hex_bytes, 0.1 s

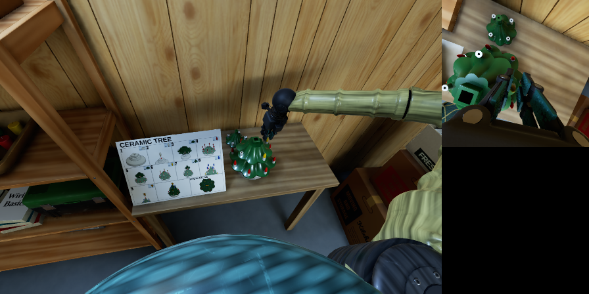R 212 656 643, -6 97 23, 97 0 25, 17. Base. Head -19 49. Camera 847, 0 76 65, 100 0 0

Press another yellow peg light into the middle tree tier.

86A78C7857F57C07FEC92800800800800800
